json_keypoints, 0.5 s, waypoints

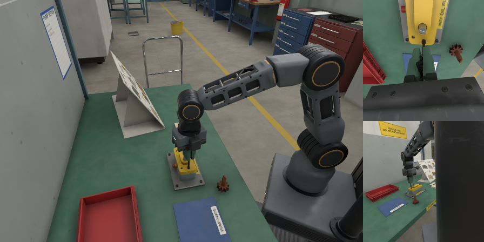R 450 227 125, 1 1 -100, -62 -79 -1, 4. Base. Camera 241 696 633, 36 -72 -59, -90 -44 -1
{"arm": {"points": [449.0, 225.9, 244.6, 457.3, 236.2, 124.7, 442.2, 217.0, 124.5]}, "base": [0.0, 0.0, 0.000]}

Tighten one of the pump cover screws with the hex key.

{"arm": {"points": [445.9, 225.3, 242.4, 456.6, 222.9, 122.5, 437.3, 228.4, 122.4]}}
